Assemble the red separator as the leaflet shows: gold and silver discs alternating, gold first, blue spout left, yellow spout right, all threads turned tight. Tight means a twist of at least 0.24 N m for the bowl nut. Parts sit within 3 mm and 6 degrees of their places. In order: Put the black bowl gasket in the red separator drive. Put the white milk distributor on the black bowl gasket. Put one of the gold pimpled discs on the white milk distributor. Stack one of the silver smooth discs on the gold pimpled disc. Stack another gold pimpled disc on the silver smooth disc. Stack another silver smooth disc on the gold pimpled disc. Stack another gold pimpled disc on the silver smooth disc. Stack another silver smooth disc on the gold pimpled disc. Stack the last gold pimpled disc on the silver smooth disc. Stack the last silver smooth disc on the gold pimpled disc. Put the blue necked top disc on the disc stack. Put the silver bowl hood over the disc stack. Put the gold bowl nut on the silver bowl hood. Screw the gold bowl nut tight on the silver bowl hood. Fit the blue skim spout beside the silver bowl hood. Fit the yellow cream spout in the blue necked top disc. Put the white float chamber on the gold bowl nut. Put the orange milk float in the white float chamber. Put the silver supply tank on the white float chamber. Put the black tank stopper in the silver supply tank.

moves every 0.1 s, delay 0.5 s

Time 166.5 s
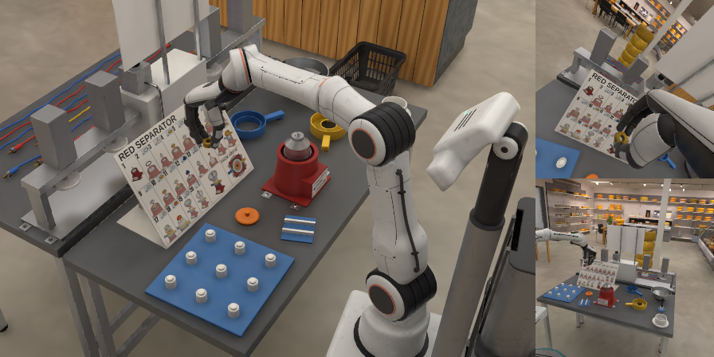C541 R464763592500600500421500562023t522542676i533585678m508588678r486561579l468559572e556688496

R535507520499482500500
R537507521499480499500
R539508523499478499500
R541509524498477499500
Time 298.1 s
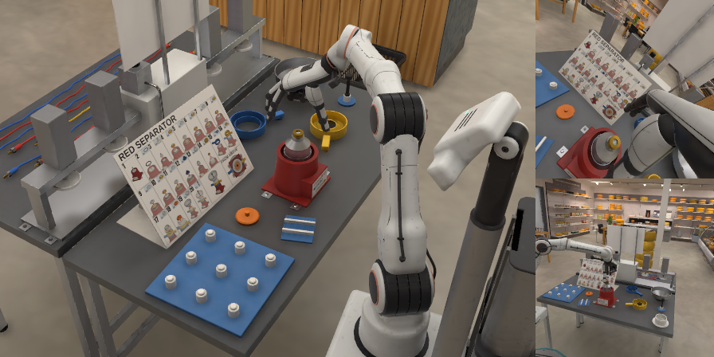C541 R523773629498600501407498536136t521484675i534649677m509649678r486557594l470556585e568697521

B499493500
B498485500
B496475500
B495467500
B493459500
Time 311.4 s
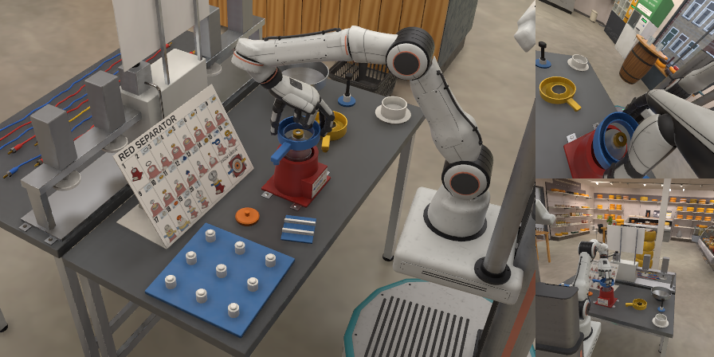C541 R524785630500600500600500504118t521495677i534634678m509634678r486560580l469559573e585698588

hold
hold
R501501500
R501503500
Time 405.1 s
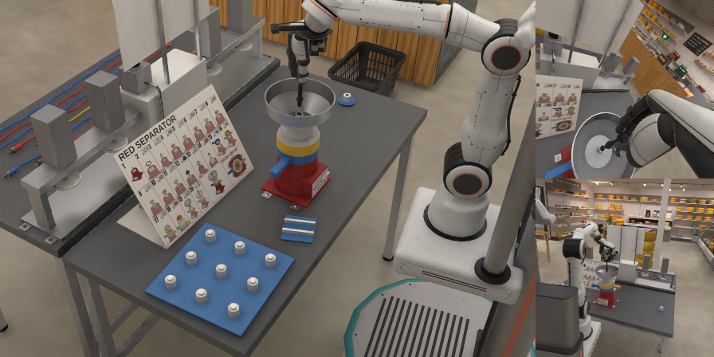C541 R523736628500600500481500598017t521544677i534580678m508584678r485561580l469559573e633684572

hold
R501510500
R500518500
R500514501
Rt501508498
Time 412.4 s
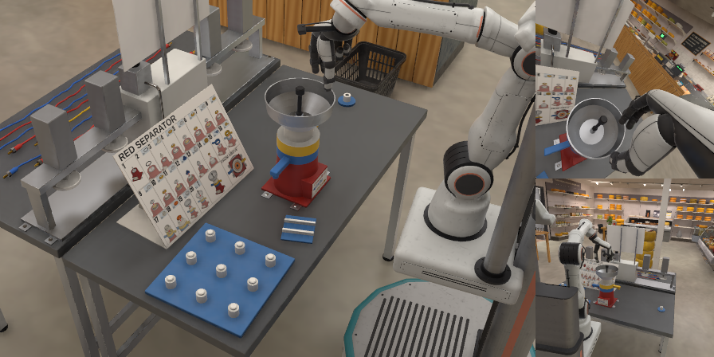C541 R538732618500600501481500598057t521525677i534603678m509604678r486557594l470555584e648686570

R499510494t500504500i500498500m500498500r501500500l500500501
R499509495t500505500i500498500r500500499l501500500
R499510494t501507499i499498499m499499499r500501497l501501498
R499509494t500501500i500501500m499500500r499500500l501500500
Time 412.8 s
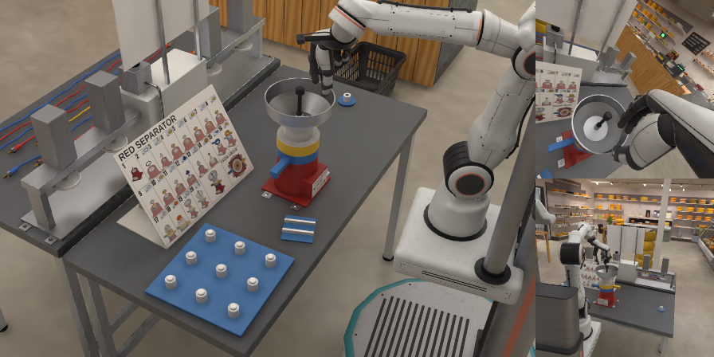C541 R537737616500600501481499598034t521538677i534593678m509593678r486557594l470555584e649686570

R499508495i500501500r500500501l500500501
R500507496m500501501
R500506497
R500504498
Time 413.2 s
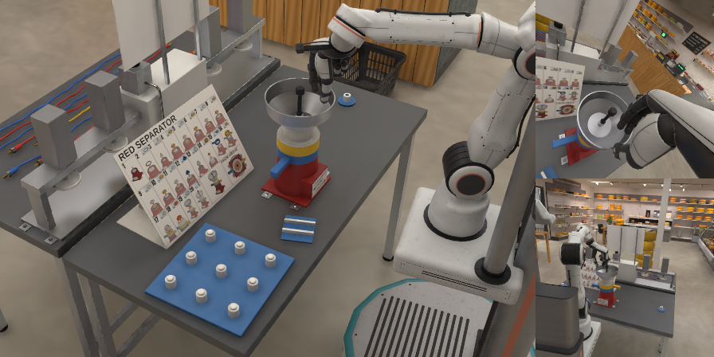C541 R537741613501600501481500598028t521541676i534590678m509591678r486557593l470556584e649687571

R500504498
hold
hold
hold
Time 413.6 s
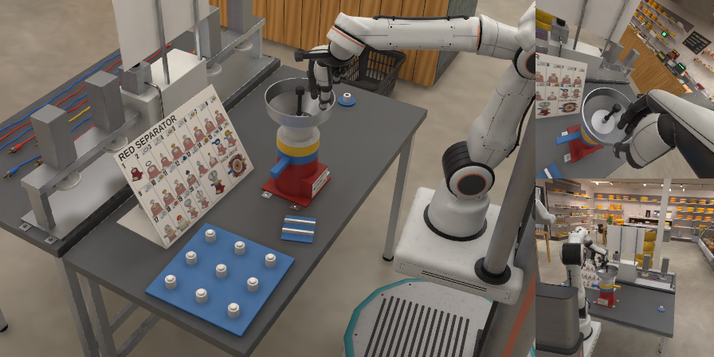C541 R537745610501600500481500598028t521542676i534591678m508591678r486557593l470556585e649687572

hold
hold
hold
hold
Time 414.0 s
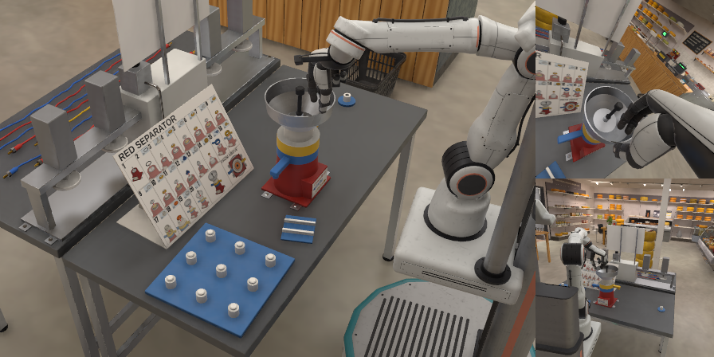C541 R537746610500600500481500598028t521542677i534591678m508591678r486557594l470556585e650687572

R500505501
R500510501
R500513501
R500514500
R501514500
R501512500
R500509501
R499506502
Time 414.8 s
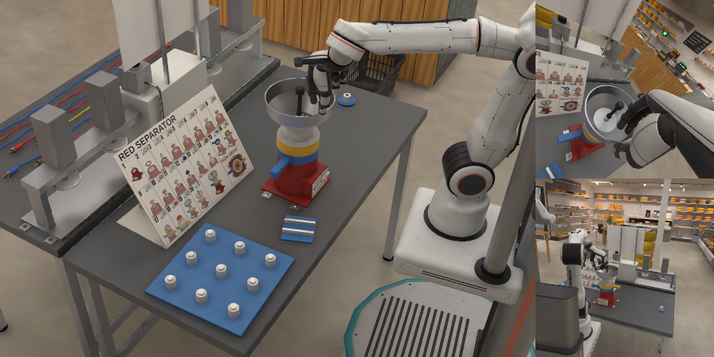C541 R536748610501600500481500598028t521542677i534591678m508591678r486557594l470556585e649687572

hold
R500501502
R500500502
R500500502
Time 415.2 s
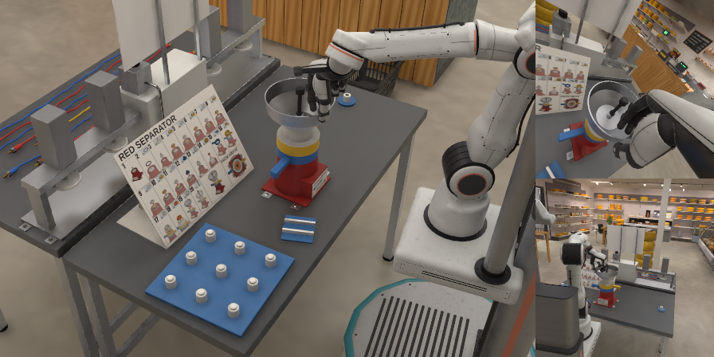C541 R537754610501600500481500598028t521542677i534591678m508591678r486557594l470556585e649686572

R499499502
hold
hold
hold
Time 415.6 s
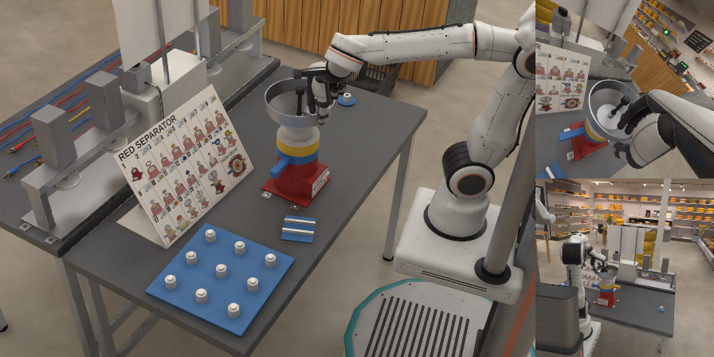C541 R536756610500600500482500598028t521542677i534591678m508591678r486557594l470556585e649686572

hold
hold
hold
R500500501
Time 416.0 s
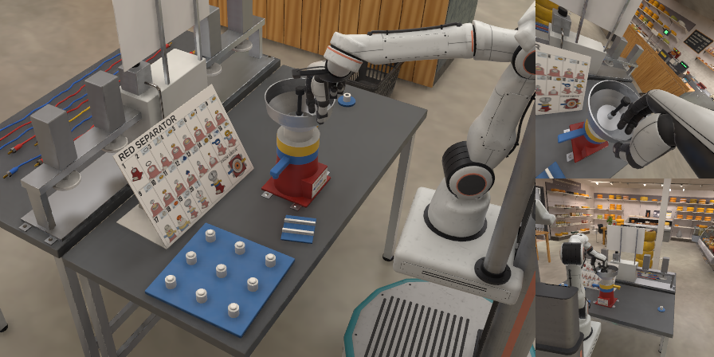C541 R536756611500600500482500598028t521542677i534591678m508591678r486557594l470556585e648686572

R500500502
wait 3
R500499502
R499499502
hold
R500500501
hold
hold
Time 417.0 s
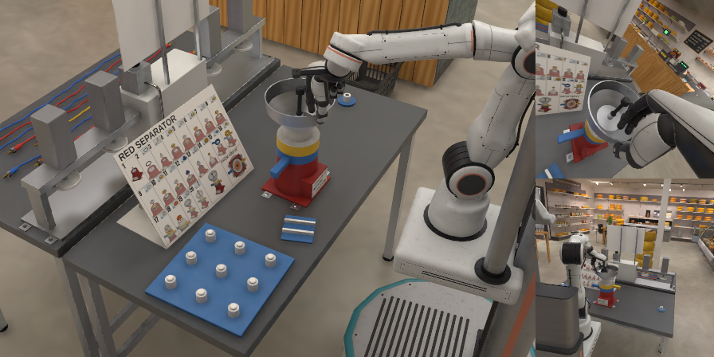C541 R536756611500600500482500598028t521542677i534591678m508591678r486557594l470556585e648686571

Rt500501500
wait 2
R501500500t500502500
R502499499
R502497498
R502494497
R501488498t500499500
R501482499
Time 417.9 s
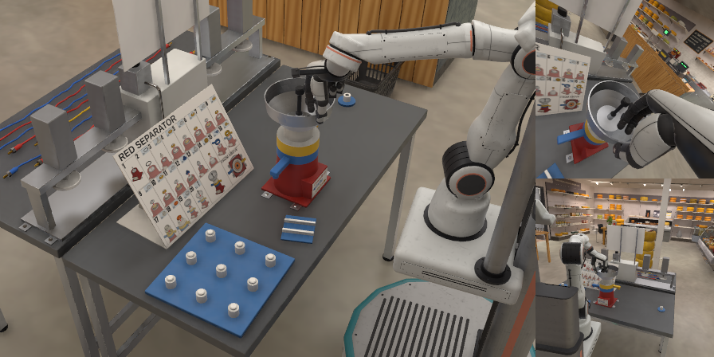C541 R535756612500600500482500598028t521541677i534591678m508591678r486557594l470556585e648686571

R501476500
R501471501
R503467504
R506467506
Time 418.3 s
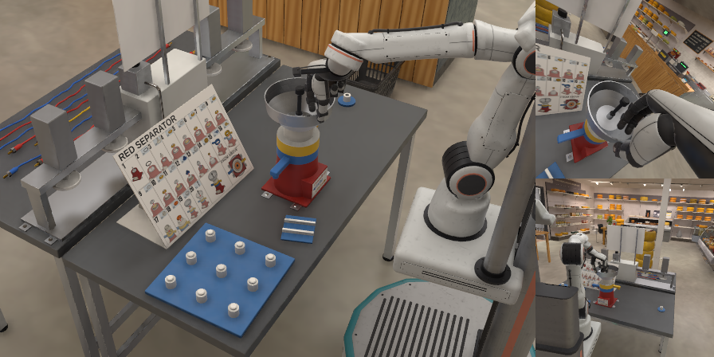C541 R536754611500600500482500598027t521543677i534591678m508591678r486557594l470556585e649686572

R509470507
R511473507
R510480506
R507487505
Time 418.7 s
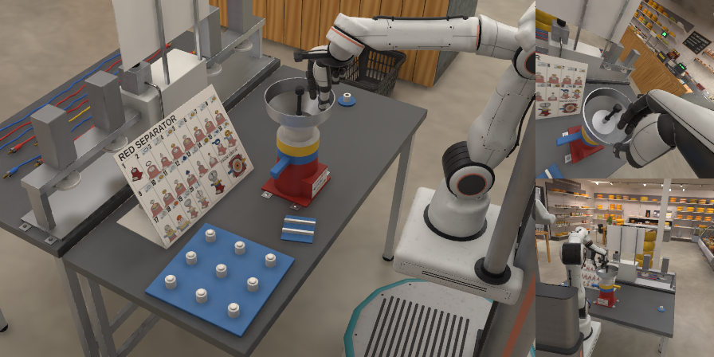C541 R536743611500600500481500598028t521542677i534591678m508591678r486557594l470556585e649686572

hold
R501498501
hold
hold
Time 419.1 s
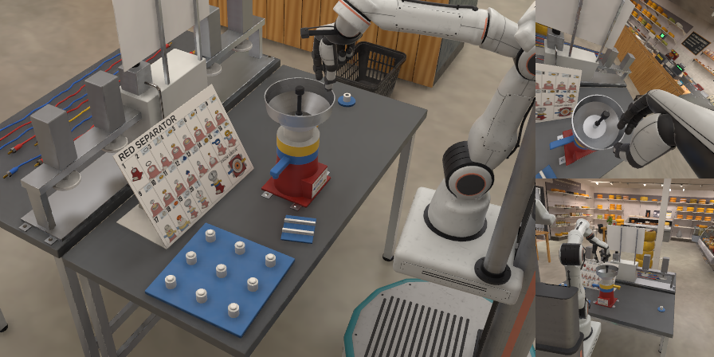C541 R540730614500600500481500598028t521542677i534591678m508591678r486557594l470556585e650687571

Rt500498500i500503500m500503500
Rt500492500i500509500m500508500
Rt500487500i500514500m500513500
Rt500483500i500516500m500516500
Rt500486500i500513500m500513500
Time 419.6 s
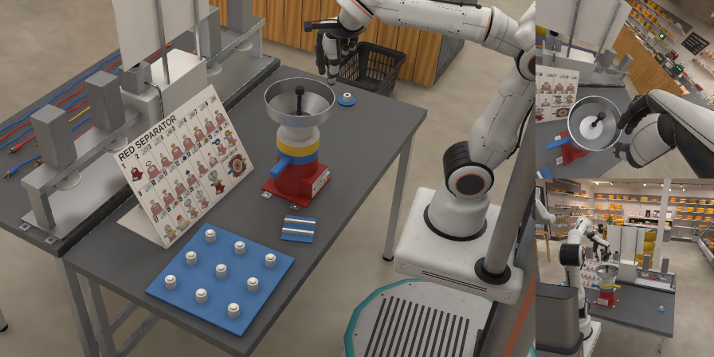C541 R541728615500600500481500598028t521542677i534591678m508591678r486557594l470556585e651687570

hold
hold
hold
hold
hold
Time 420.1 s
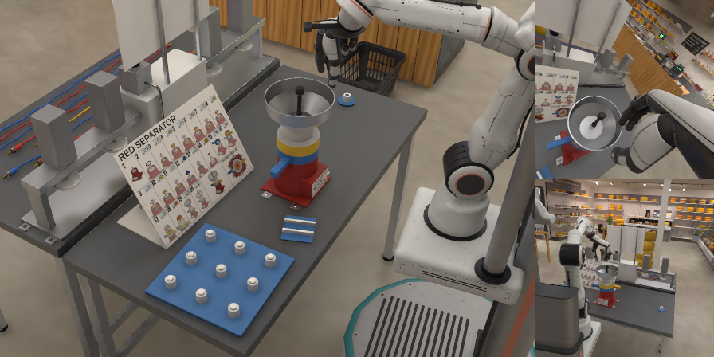C541 R541728615500600500481500598054t521529677i534605678m509604678r486557594l470556585e651687570

hold
hold
hold
hold
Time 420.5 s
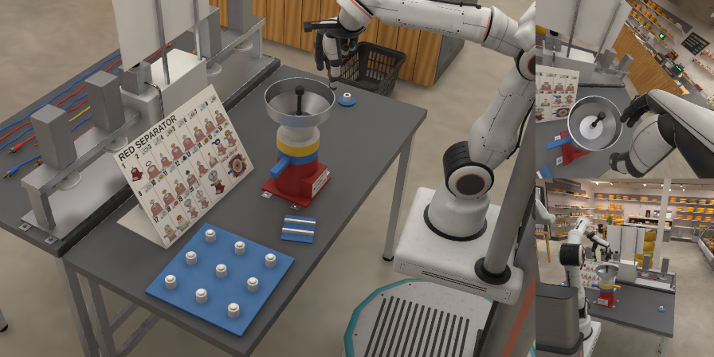C541 R541728615500600500481500598069t521521677i534612678m509612678r486557594l470556585e651687570

hold
hold
hold
hold
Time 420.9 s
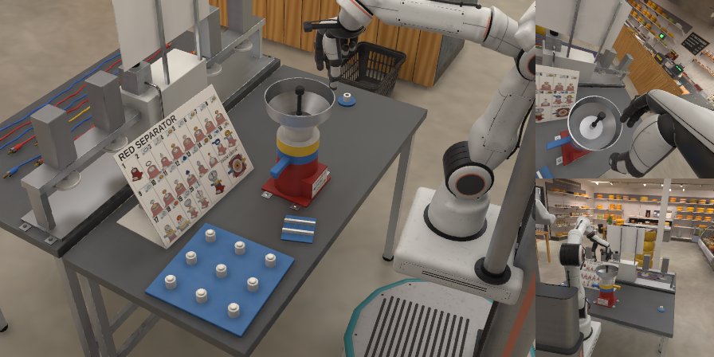C541 R541728615500600500481500598069t521521677i534612678m509612678r486557594l470556585e651687570

hold
hold
hold
hold
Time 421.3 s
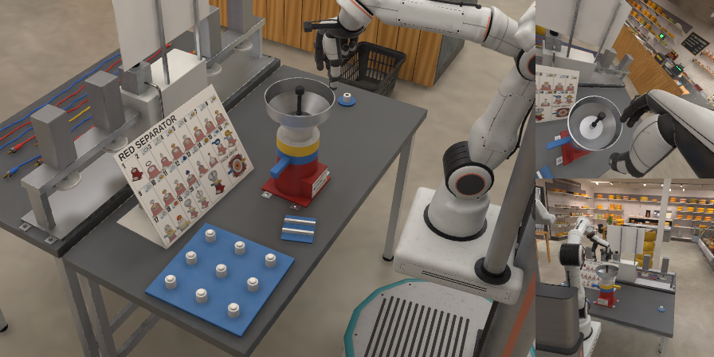C541 R541728615500600500481500598069t521521677i534612678m509612678r486557594l470556585e651687570

done
